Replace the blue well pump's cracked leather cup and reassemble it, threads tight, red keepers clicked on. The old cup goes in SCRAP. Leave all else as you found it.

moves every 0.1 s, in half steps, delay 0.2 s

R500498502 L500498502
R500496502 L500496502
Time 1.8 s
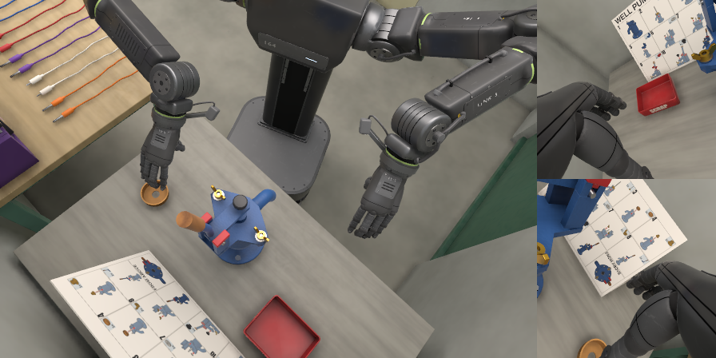C567 R464686334500600500463500407080t513490603i518589604m503590605r489590602l476588586e427634417 L561667308500600500537500593080t513510603i518411604m503410605r489410602l476412586e633613372

R500490502e500492498 L500490502e498492498
R502482502e500482498 L502482502e498482498
R502470502e500472498 L502470502e498470498
R502460502e500462498 L501460504e498460498
R500450502e500452498 L499448504e496450497
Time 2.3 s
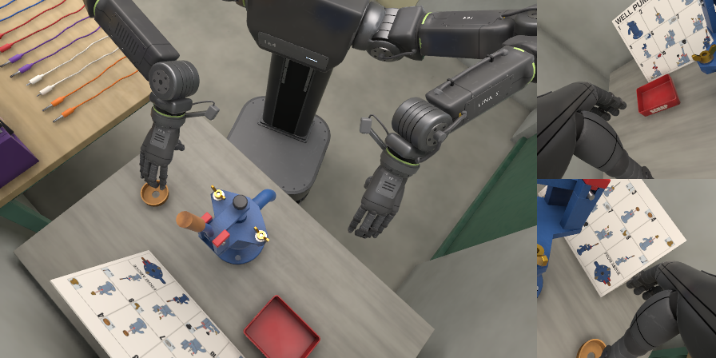C567 R464684334500600500463500407080t513490603i518589604m503590605r489590602l476588586e427632417 L561665307500600500537500593080t513510603i518411604m503410605r489410602l476412586e633611372

R500440502e500444500 L500440502e496444499
R500434502e502442500 L500434502e496442499
R500434502e502442500 L500434502e498444500
R500438502e500446500 L500438502e498444500
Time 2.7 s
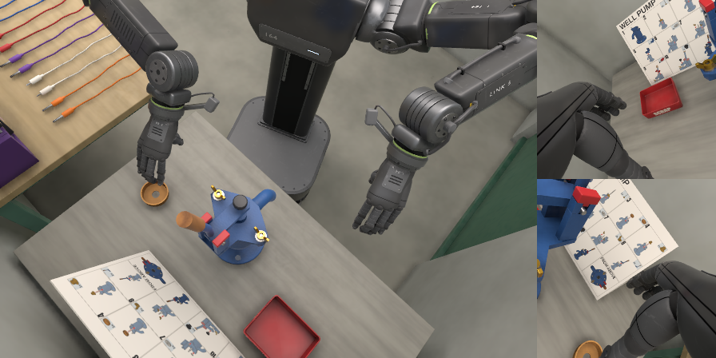C567 R464676334500600500463500407080t513490603i518589604m503590605r489590602l476588586e427623417 L561657308500600500537500593080t513510603i518411604m503410605r489410602l476412586e633602372

R500442502e500446498 L500442502e498446498
R502444502e500446498 L500444502e498444498
R502444502e500446498 L500442502e498444498
R501446504e500446498 L501444504e498444498
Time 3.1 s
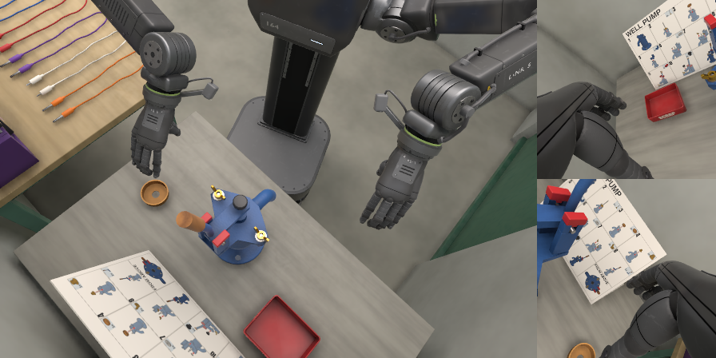C567 R464666334500600500463500407080t513490603i518589604m503590605r489590602l476588586e427614417 L561647307500600500537500593080t513510603i518411604m503410605r489410602l476412586e633593372

R499444504e500446498 L501444504e498444498
R499442504e500444500 L501442504e498442498
R500442502e500444498 L500442502e496442497
R500440502e500444498 L500440502e496442497
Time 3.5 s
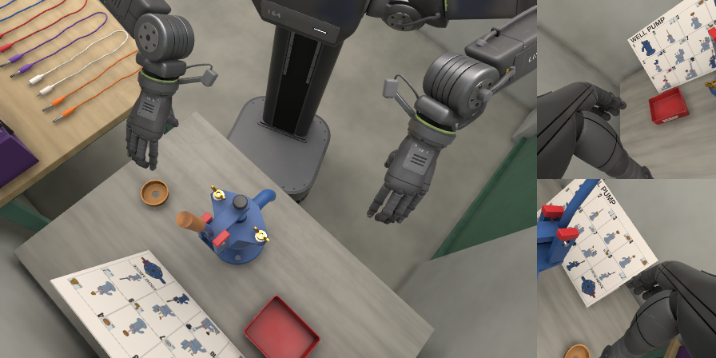C567 R464657334500600500463500407080t513490603i518589604m503590605r489590602l476588586e427605417 L561638308500600500537500593080t513510603i518411604m503410605r489410602l476412586e633584372

R500444502e500444498 L500444502e496444497
R500446502e500446498 L500446502e496444497
R500444502e500446498 L500444502e496444497
R502444502e500446498 L499444504e498444498
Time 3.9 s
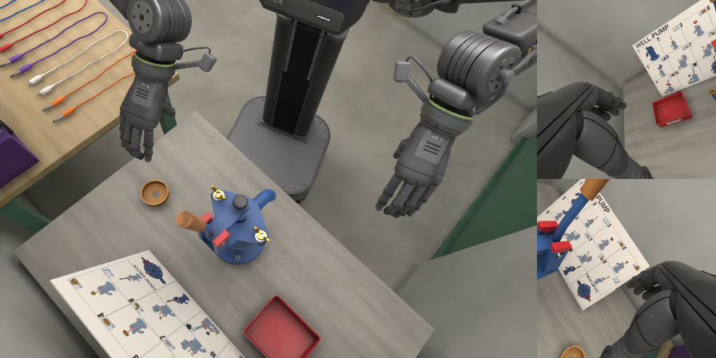C567 R464647334500600500463500407080t513490603i518589604m503590605r489590602l476588586e427596417 L561628307500600500537500593080t513510603i518411604m503410605r489410602l476412586e633575372

R502442502e500444498 L499442504e498444498
R502442502e500444498 L501442504e498444498
R500442502e500444498 L502442502e498444498
R499444504e500444498 L502442502e496444497
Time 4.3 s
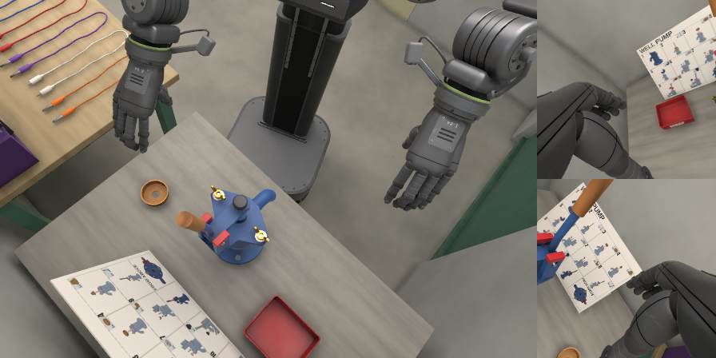C567 R464639334500600500463500407080t513490603i518589604m503590605r489590602l476588586e427587417 L561619308500600500537500593080t513510603i518411604m503410605r489410602l476412586e633566372

R499442504e500444498 L500442502e496444497
R499444504e500446498 L500444502e496444497
R500444502e500446498 L499444504e496444497
R500444502e500446498 L499444504e496444497
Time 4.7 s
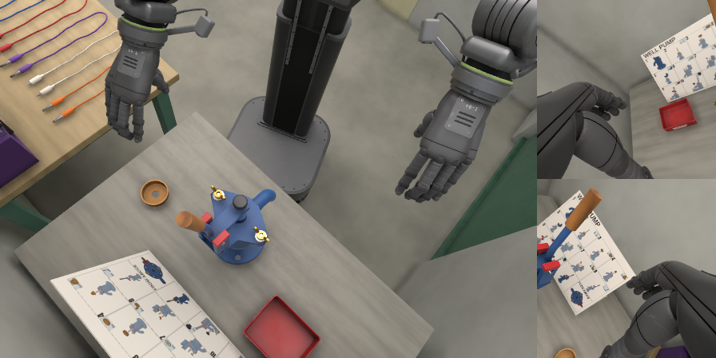C567 R464629334500600500463500407080t513490603i518589604m503590605r489590602l476588586e427577417 L561610307500600500537500593080t513510603i518411604m503410605r489410602l476412586e633557372

R500444502e500446498 L499442504e496444497
R502442502e500446498 L500442502e496444497
R502446502e500448498 L502446502e496446497
R501454504e501450496 L502454502e499448496
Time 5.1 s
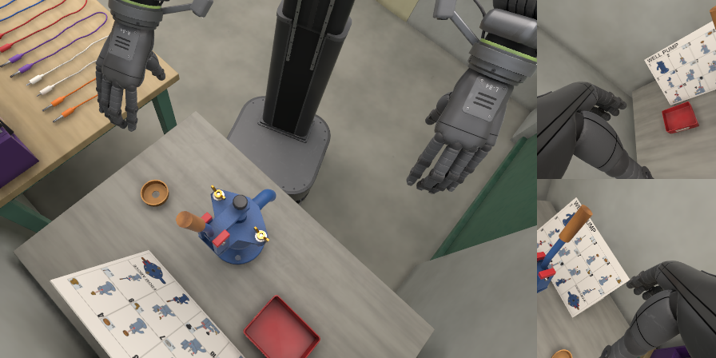C567 R464620334500600500463500407080t513490603i518589604m503590605r489590602l476588586e427568417 L561601308500600500537500593080t513510603i518411604m503410605r489410602l476412586e633548372

R499464504e499458496 L501464504e499454496
R499476504e500470498 L499476504e497468495
hold
R500494502 L500494502
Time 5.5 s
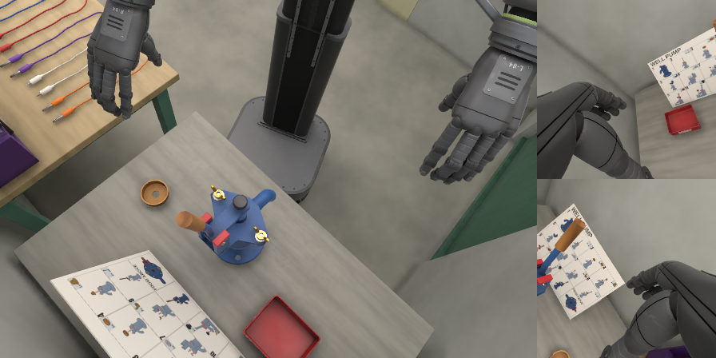C567 R464613334500600500463500407080t513490603i518589604m503590605r489590602l476588586e427561417 L561594308500600500537500593080t513510603i518411604m503410605r489410602l476412586e633540372

hold
hold
hold
hold
L506502503
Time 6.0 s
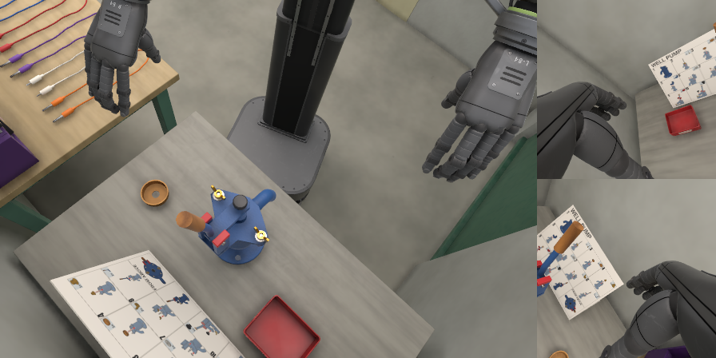C567 R464612334500600500463500407080t513490603i518589604m503590605r489590602l476588586e427560417 L561593307500600500537500593080t513510603i518411604m503410605r489410602l476412586e633539372

L516510499500498502500
L534524494501496506500
L551540489502496509500e549556497
L567558490506494513500e565582498
L577580492507494516500e575606502
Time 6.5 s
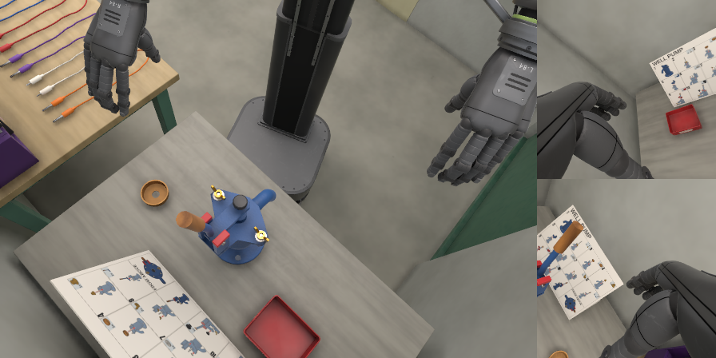C567 R464612334500600500463500407080t513490603i518589604m503590605r489590602l476588586e427560417 L565596306497600501536500593080t513510603i518411604m503410605r489410602l476412586e637543372

L578602498509492520500e577628510
L570624509508494522500e574650518
L553640522510496524500e566668526
L532652536511498527500
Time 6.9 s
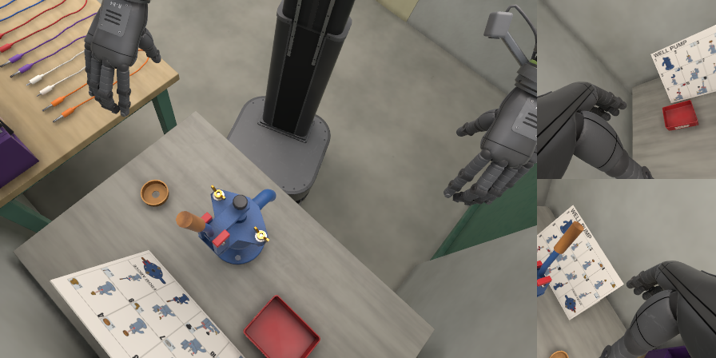C567 R465612334500600500463500407080t513490603i518589604m503590605r489590602l476588586e427560417 L577612305487599505533500595080t513510603i518411604m503410605r489410602l476412586e650563373

L505658550511500528500
L476656563511502530500e509700548
L448646574510504532500e490694555
L422626579508506534500e469688559
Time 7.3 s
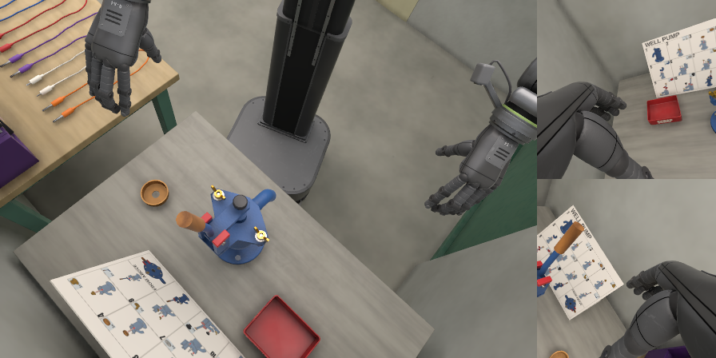C567 R465612334500600500463500407080t513490603i518589604m503590605r489590602l476588586e427560417 L580637312471595510532499595080t513510603i518411604m503410605r489410602l476412586e657595380

L404604580506506534500e450674560
L394580578504506533500e437658557
L393558572502506531500e431636554
L399538563501506529500e430612548
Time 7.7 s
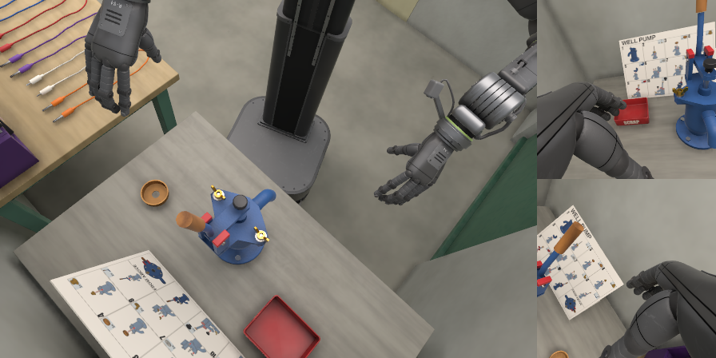C567 R465612334500600500463500407080t513490603i518589604m503590605r489590602l476588586e427560417 L566656324454588515535502594080t513510603i518411604m503410605r489410602l476412586e650624390

L411522553500504524500e436588539
L432512540499502518500e448564531
L454506528500502512500e464542520
L475500516
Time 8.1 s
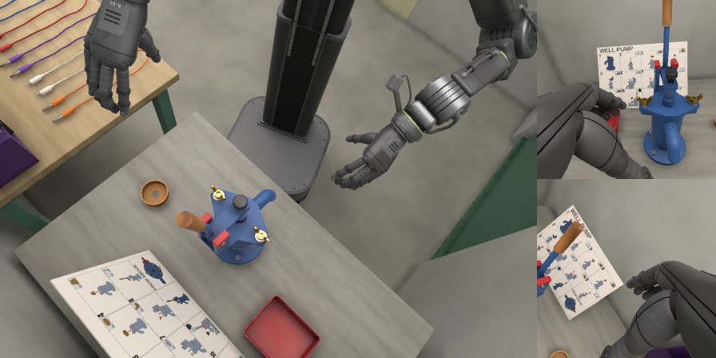C567 R464612334500600500463500407080t513490603i518589604m503590605r489590602l476588586e427560417 L550661333443580517537507593080t513510603i518411604m503410605r489410602l476412586e640640397

hold
L497498504500500502500
hold
hold
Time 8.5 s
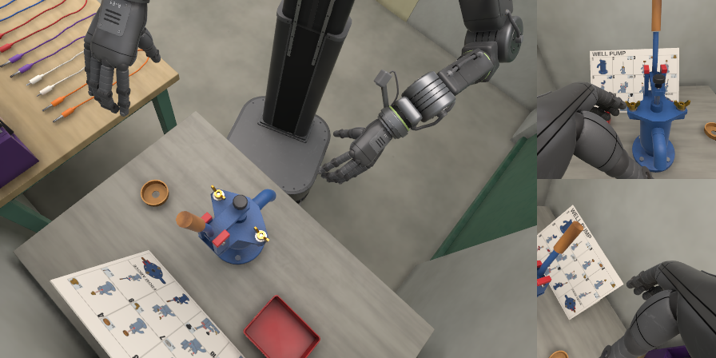C567 R464612334500600500463500407080t513490603i518589604m503590605r489590602l476588586e427560417 L547661334440579517537508592080t513510603i518411604m503410605r489410602l476412586e637643398

hold
hold
hold
L501498504
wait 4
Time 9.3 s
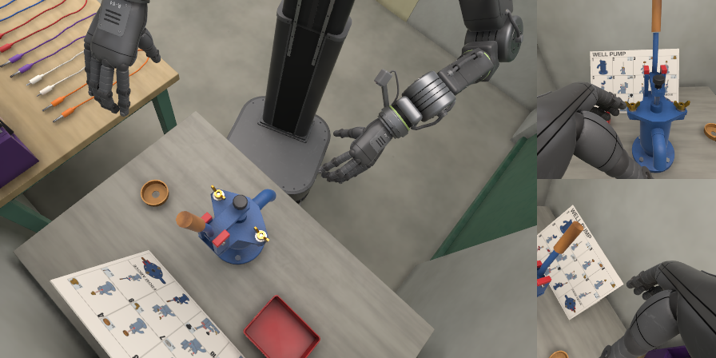C567 R464612334500600500463500407080t513490603i518589604m503590605r489590602l476588586e427560417 L547661335440578517537508593080t513510603i518411604m503410605r489410602l476412586e637643398

R503502505500500498500
R515514509502502488500
R534530514507504475500
R556550525514506456500
R583566536522510437500
R605574548529518418500
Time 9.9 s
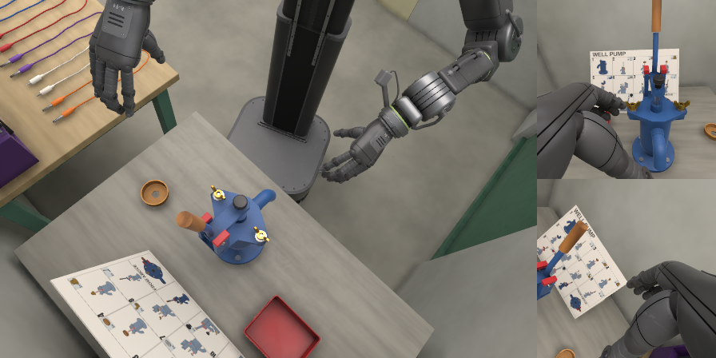C567 R468615335508600502462505408080t513490603i518589604m503590605r489590602l476588586e426563416 L547661335440578517537508593080t513510603i518411604m503410605r489410602l476412586e637643398

R625572560539526401500
R638562570550538385500e479602504
R643542575560548373500e479616512
R637518574574562363500e481626525
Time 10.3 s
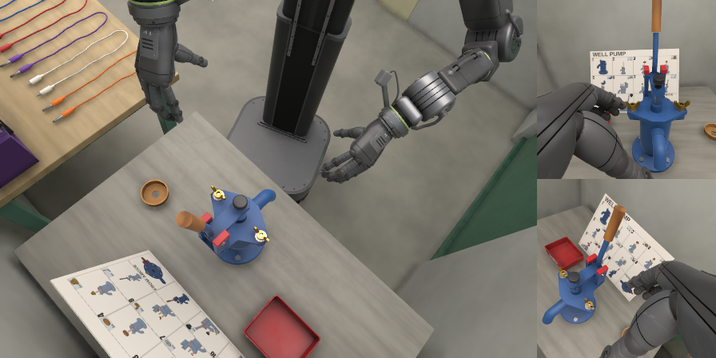C567 R486627343552584515463538415080t513490603i518589604m503590605r489590602l476588586e423575415 L547661335440578517537508593080t513510603i518411604m503410605r489410602l476412586e637643398

R621496563589572358500e485628536
R591480545606582355500e489630551
R559468521621590353500e495630562
R525450486634596348500e504628566
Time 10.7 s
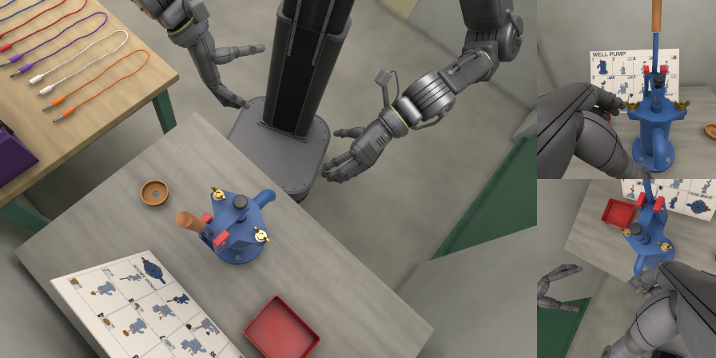C567 R510628355598518511489588453080t513490603i518589604m503590605r489590602l476588586e421594420 L547661335440578517537508593080t513510603i518411604m503410605r489410602l476412586e637643398

R490432445645600340500e517628562
R448428415656598327500e530626556
R408454406662592318500
R376498420663584310500
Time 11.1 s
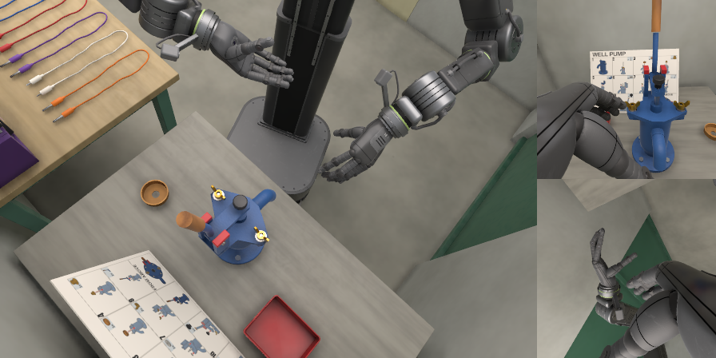C567 R514617349571455446559580510080t513490603i518589604m503590605r489590602l476588586e422614429 L547661335440578517537508593080t513510603i518411604m503410605r489410602l476412586e637643398

R359550448661576308500
R357592484655570309500e554602591
R368622518644566315500e555586598
R389636549632564323500e555572600
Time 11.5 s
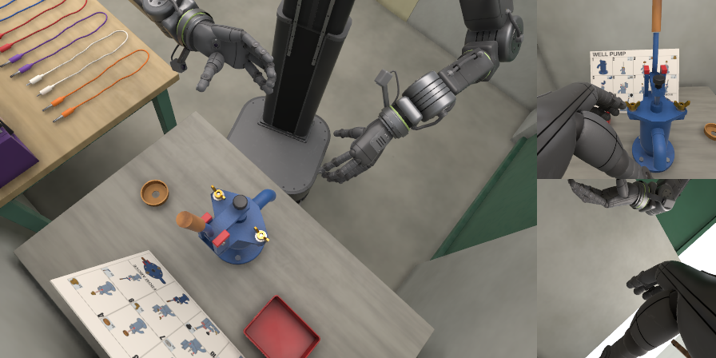C567 R492618334498499400597477498080t513490603i518589604m503590605r489590602l476588586e429632441 L547661335440578517537508593080t513510603i518411604m503410605r489410602l476412586e637643398

R413636573620562335500e555560600
R435628590607560351500e554548595
R453612599595556369500e550536591
R467594600584550387500e544524581
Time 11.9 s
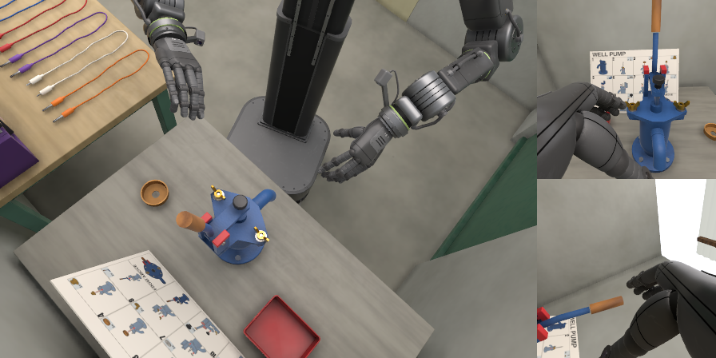C567 R475641342505572430533433433080t513490603i518589604m503590605r489590602l476588586e437642457 L547661335440578517537508593080t513510603i518411604m503410605r489410602l476412586e637643398

R479574594570544405500e538516570
R487556581558536425500e530510556
R492540564545528443500e523504543
R496526544531518463500e515502527
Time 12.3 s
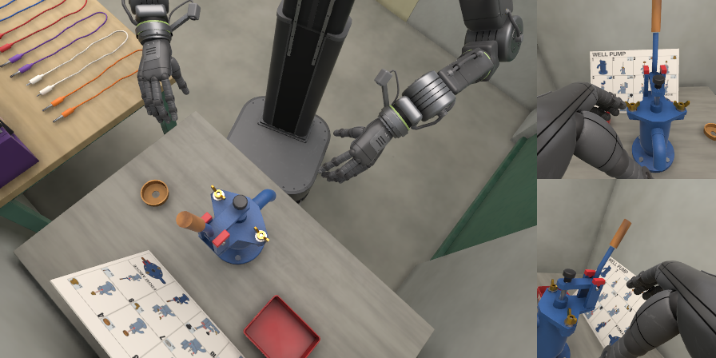C567 R470657358541583462477468408080t513490603i518589604m503590605r489590602l476588586e443645470 L547661335440578517537508593080t513510603i518411604m503410605r489410602l476412586e637643398

R499514526518510479500
hold
hold
hold
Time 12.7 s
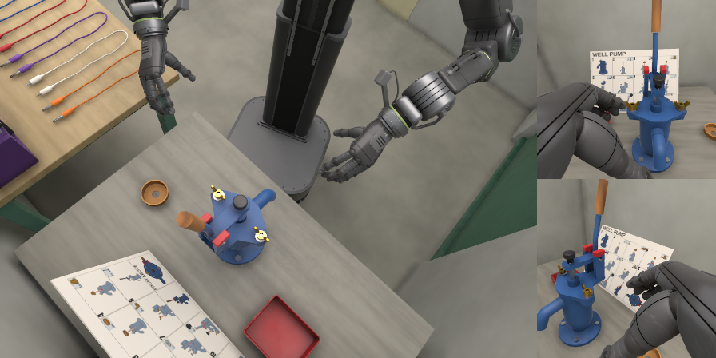C567 R470661365555579471463491407080t513490603i518589604m503590605r489590602l476588586e445645473 L547661335440578517537508593080t513510603i518411604m503410605r489410602l476412586e637643398

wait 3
R499498504
hold
hold
R502498502
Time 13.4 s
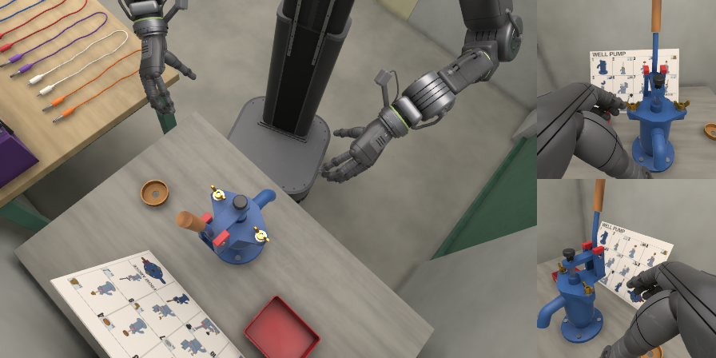C567 R470661366555578471463492407080t513490603i518589604m503590605r489590602l476588586e445645473 L547661335440578517537508593080t513510603i518411604m503410605r489410602l476412586e637643398

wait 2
B501501499
B504507493
B509518484
B516530474
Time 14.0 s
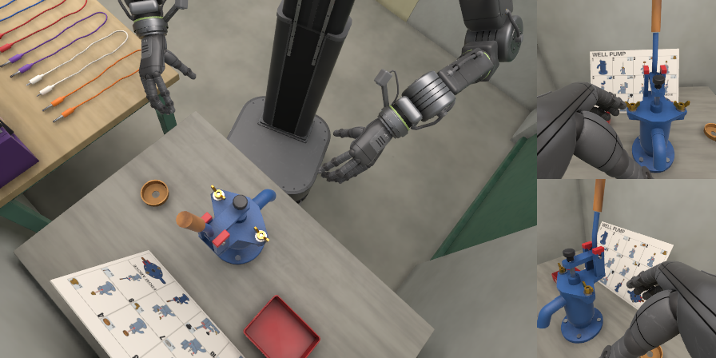C567 R470661366555578471462492408080t513490603i518589604m503590605r489590602l476588586e446645473 L547661334441579517538508592080t513510603i518411604m503410605r489410602l476412586e638643397

B522540465
B527547458
B530553452
B532556449
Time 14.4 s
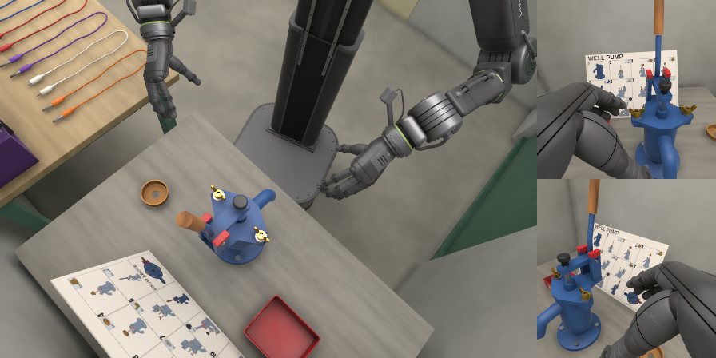C567 R474661360552578466454492412080t513490603i518589604m503590605r489590602l476588586e460645468 L547661321442578523546508588080t513510603i518411604m503410605r489410602l476412586e643643374

B533557448
B532556450
B530552453
B526546459
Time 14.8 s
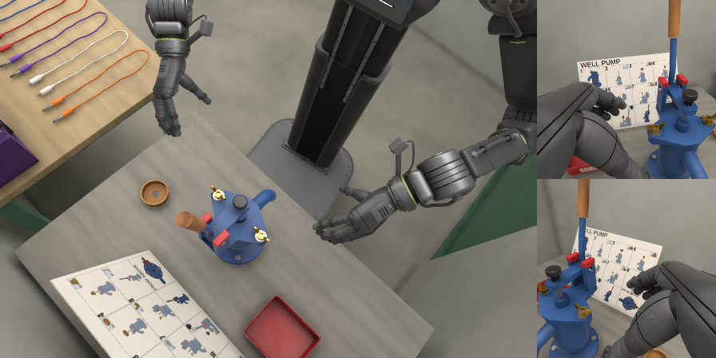C567 R477661349546578458441492420080t513490603i518589604m503590605r489590602l476588586e480645459 L544661300446578531559508580080t513510603i518411604m503410605r489410602l476412586e647643339

B521538466
B515528475
B509517484
hold
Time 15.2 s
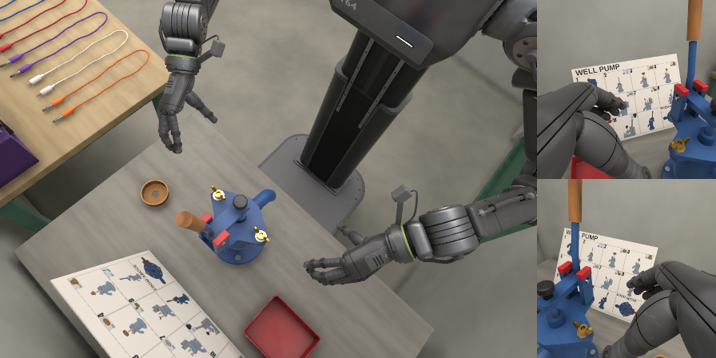C567 R479661341541579454433492426080t513490603i518589604m503590605r489590602l476588586e493645451 L541661285450578537567508574080t513510603i518411604m503410605r489410602l476412586e647643314

hold
hold
hold
hold
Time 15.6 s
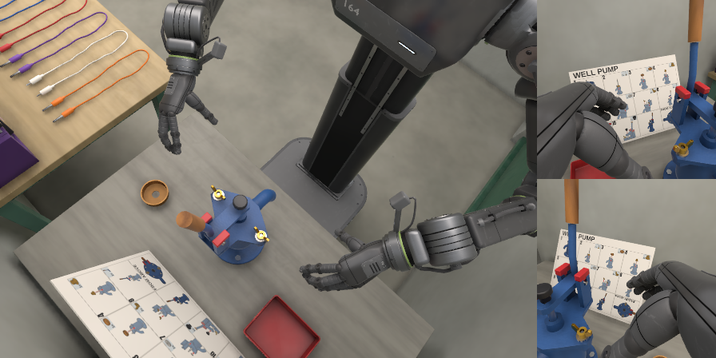C567 R479661342541578453432492427080t513490603i518589604m503590605r489590602l476588586e494645451 L540661285450578537568508573080t513510603i518411604m503410605r489410602l476412586e647643311

hold
hold
hold
hold
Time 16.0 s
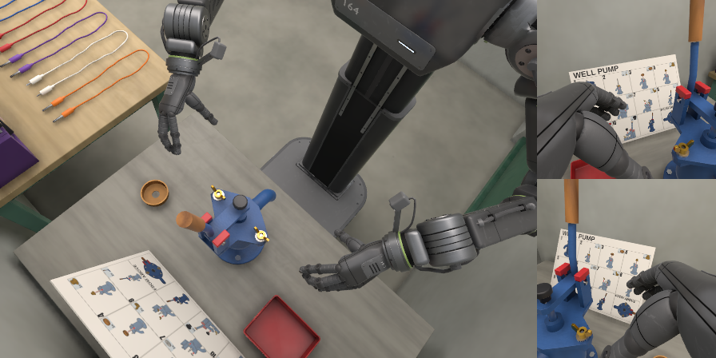C567 R479661341541579454432492427080t513490603i518589604m503590605r489590602l476588586e494645450 L540661284450578537568508573080t513510603i518411604m503410605r489410602l476412586e647643311

hold
hold
hold
hold
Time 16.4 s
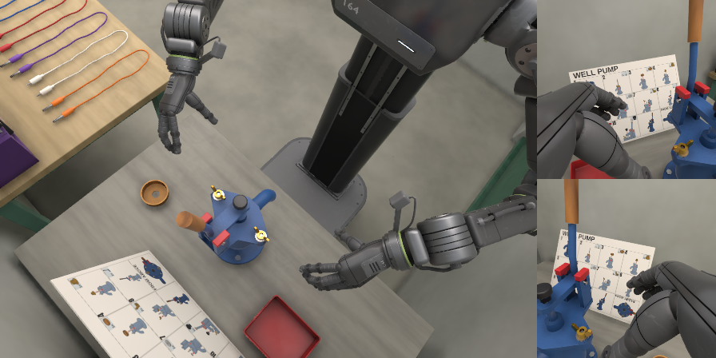C567 R479661341541578453432492427080t513490603i518589604m503590605r489590602l476588586e494645450 L540661284450578537568508573080t513510603i518411604m503410605r489410602l476412586e647643311

Li499500500m500508500r500503501
Li497500500m500529494r500520500l501510505
Li496500500m501547476r501549484l504536503
Li496500500m502543464r502551462l506553484
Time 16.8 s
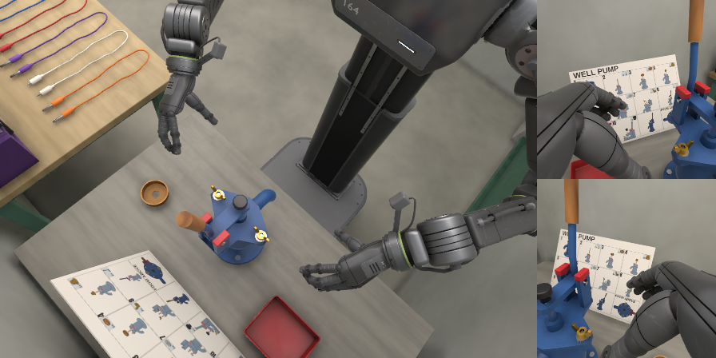C567 R479661341541578453432492427080t513490603i518589604m503590605r489590602l476588586e494645450 L540661284450578537568508573080t513510603i517411604m503421605r489415603l477414587e647643311

Lm502524467r502534457l505543462
Lr501511471l502520462
Lm500502492l501503480
Lm500501495r500500498
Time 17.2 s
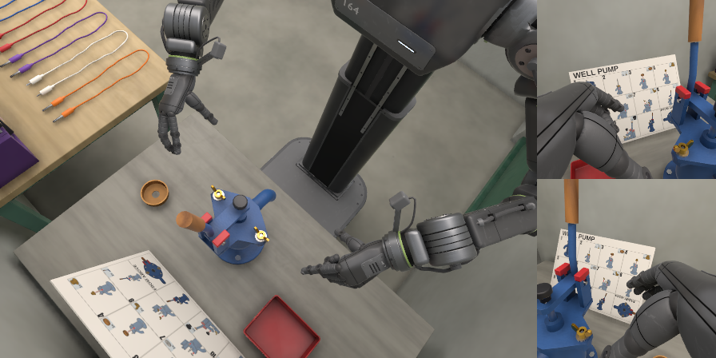C567 R479661341541578453432492427080t513490603i518589604m503590605r489590602l476588586e494645450 L540661284450578537568508573060t513511603i513412604m505463567r491467561l482468558e647643311

Lr500500498l501500498
Ri499500500m500492500r500497501 Lm500500498
Ri497500500m500471494r500480500l501490505
Ri496500500m501453476r501451484l504464503 Lr500500498l500500499
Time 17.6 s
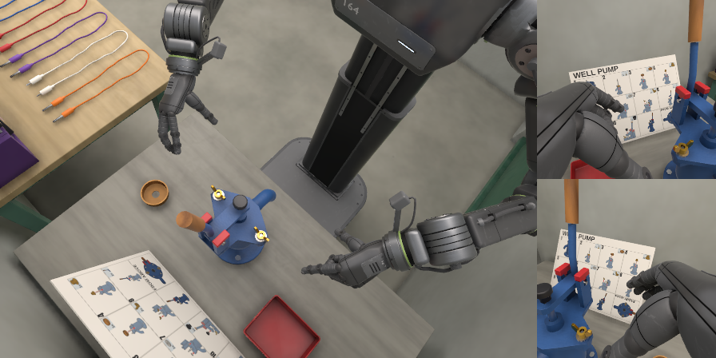C567 R479661341541578453432492427080t513490603i518589604m503588605r489590602l476588586e494645450 L540661284450578537568508573060t513511603i513412604m505464563r491467558l483468552e647643311

Ri496500500m502457464r502449462l506447484
Rm502476467r502467455l505457462
Rr501490468l502480464 Ll500500499
Rm500498492l500498479 Lr500499499
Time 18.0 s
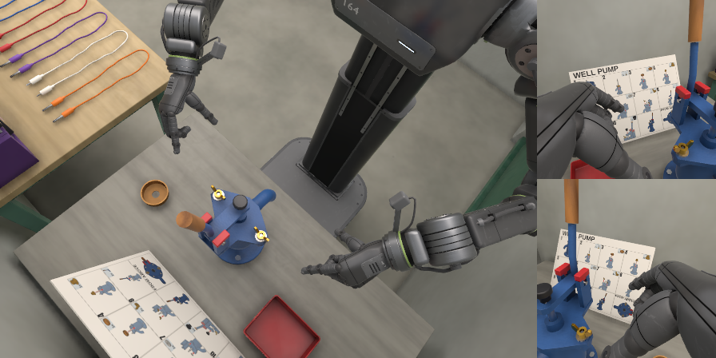C567 R479661341541578453432492427061t513490603i513588604m505538572r491535569l482535573e494645450 L540661284450578537568508573060t513511603i513412604m505464563r491467556l482468551e647643311

Rm500499495r500500496l500501493
R502498498t500503501i500496501l501500496 L498498502t500496501i500504501
R502498490502500500500t500509501i500490501m500500498 L489498504t500491501i500510501
R502500476t500511501i500488501 L473500505498500498500t500489501i500512501
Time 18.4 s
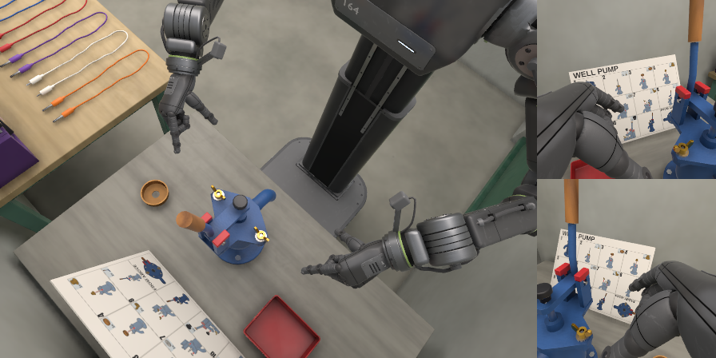C567 R479661341541578453432492427058t513490603i513586605m505536563r491534556l482533551e494645450 L540661284450578537568508573058t513510603i513414605m505464563r491466556l482468550e647643311

R502500456506500501500t500512500i500491499 L448500507499500494500t500487500i500509499
R504502436508502503500t500511500i500492499 L425500509498500491500t500488500i500508499
R503502419509502504500t500506500i500496500 L407500509498500489500t500493500i500505500m500500499
R504502411511502504500t500502500i500499500 L399500510496500489500t500498500i500501500m500499500
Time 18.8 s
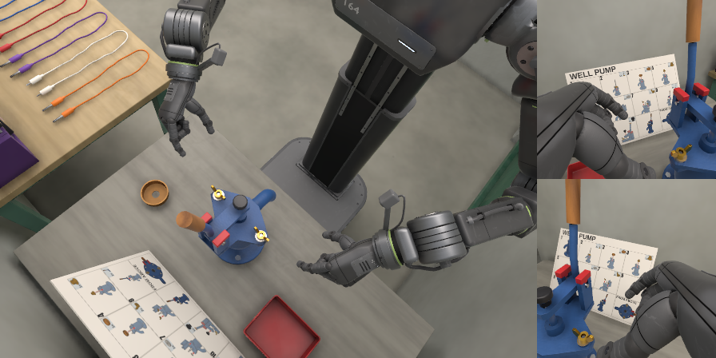C567 R479661335540580456432494427038t513504604i513573605m505536563r491534556l482533550e493648443 L533661285452580537568507573037t513495604i513427605m505464563r491466556l482468550e639647309

R505500407511502504500t500502500i500497500 L394500511496500489500t500496500i500504500
R507500408511502504500t500517499i501483498m500500498r500500498l500500499 L394500513496502489500t501482498i501518498m500500498r500500498l500499499
R506500410511502504500t500502500i500498500m500501500r501500500l500501500 L396500513496502489500t500498500i500501500m500501500r501500500l500499500
R508502414509500504500t499500500r500500501l500501500 L402502512498500489500r500500501
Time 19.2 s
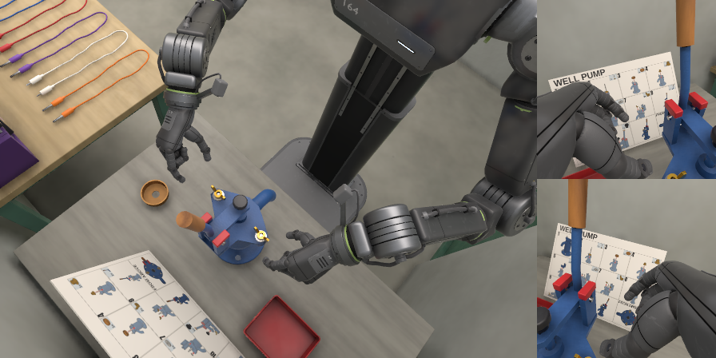C567 R480662320538583460432497427029t513510605i513566605m505536562r491534555l482533550e491652425 L516662286458583536569504573026t513488604i513434605m505463562r491466555l482467550e620652306

R508508424508500503500t500494500m500500501r500500501l500500501 L414508513498500491500m500500501r500500501l500500501
R512516437506500503500 L428516515497500493500
R515526454 L448526517
R518532467 L464532520498500498500t500501500
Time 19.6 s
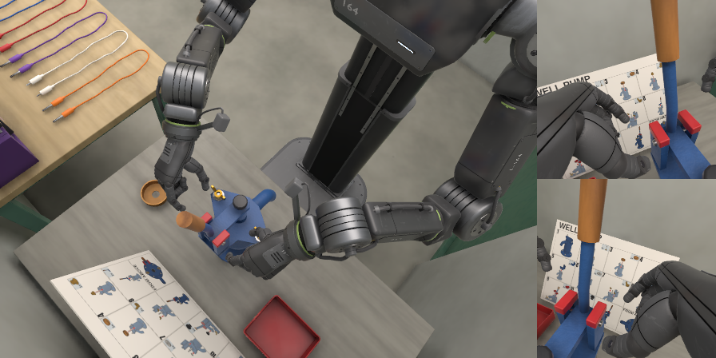C567 R481664307537586465431500427030t513510604i513569605m505537563r492534556l482533550e491653410 L501664288463586535569500572029t513490604i513431605m505464562r492466556l482467550e603653305

R518536477 L476536520
R519536483 L483536517
R514530490 L487530514
R509520494 L492520509
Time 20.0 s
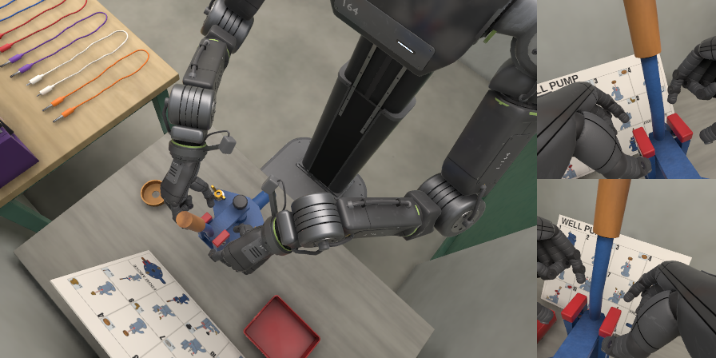C567 R483669302536586465431500427030t513510604i513569605m505537563r492534556l482533551e493654406 L495669291464587535569500572030t513490604i513431605m505464562r492466556l482467550e599654307

R507512497 L497510506
R504504501502500500500
hold
Rt500505500i500496500 Lt500496500i500504500
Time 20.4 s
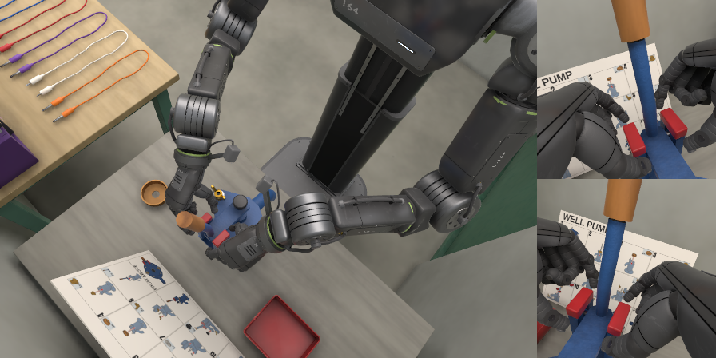C567 R484672301536586465431500427030t513510604i513569605m505537563r492534556l482533551e495655406 L494672292464587535569500572030t513490605i513431605m505464562r492466556l482467550e598655308

Rt500506500i500495500 Lt500495500i500505500
Ri500495500 Lt500495500i500505500
Rt500504500i500495500 Lt500496500i500505500
Rt500504500i500495500 Lt500496500i500505500
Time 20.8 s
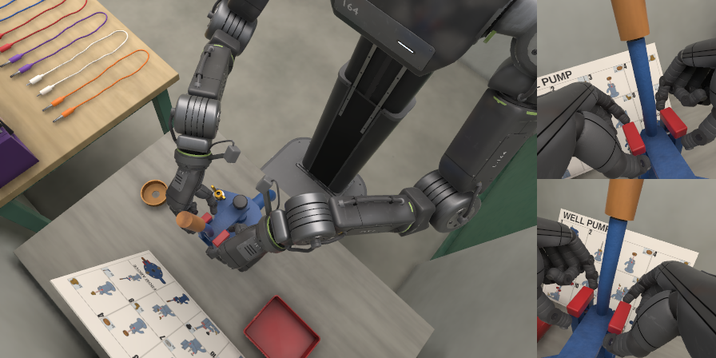C567 R484672301536587466431500427023t513514604i513564605m505537562r492534556l482533551e495655406 L494672292464587535569500572024t513486605i513435605m505464562r492466556l482467550e598655309

Rt500504500i500495500 Lt500496500i500505500
Rt500504500i500495500 Lt500496500i500505500
Rt501508498i501491498m500500499r500500499l500500499 Lt500498500i500502500
Rt502522494i503478493m500500498r500500498l500500498 Lt501484496i502516496m500500499r500500498l501500499
Rt503534486i505467485m500500497r500500497l501500498 Lt503471490i504528489m500500497l501500498
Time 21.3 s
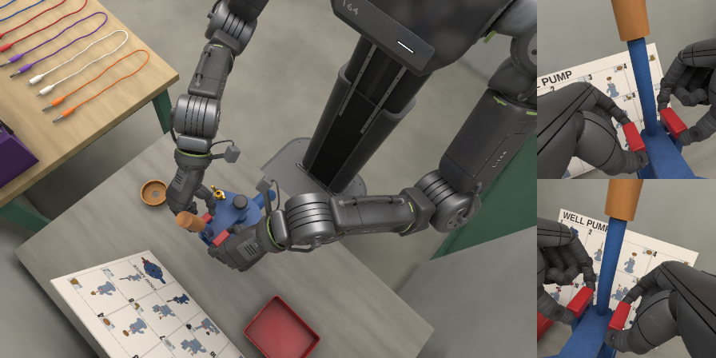C567 R484672301536587466431500427017t513518604i513559605m505537561r492534554l482533549e495655406 L494672291464587535569500572017t513482604i513440605m505464562r492466555l482467550e598655309

Rt503535486i505466485l501500498 Lt503465485i505534484r500500497
R502498500t503535485i505466484m500500497r500500498l501500498 Lm500500497l500500498
Rr500500498 Lt504465485i505535483m500500497r500500498l500500498
Rt504535485m500500497r500500498l500500498 Lr500500498
Rr500500498l500500498 Lm500500497r500500498l501500498
hold
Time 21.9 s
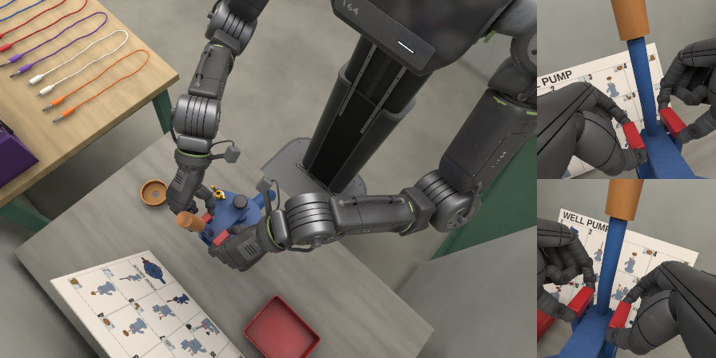C567 R484672301536587466431500427016t513519604i513559605m505537557r492534551l482533547e495655406 L494672292464587534569500572016t513481604i513441605m505463557r492466552l482467547e598655309

Rm500500498r500500498l500500498 Lm500500498r500500498l500500498
Lm500500498r500500498l500500498
hold
R502496502m500501498r500501498l500501499 L502496502
R502492502 L502492502m500499499r500499499l500499499
R502484500 L502484500
R502474502 L502474500
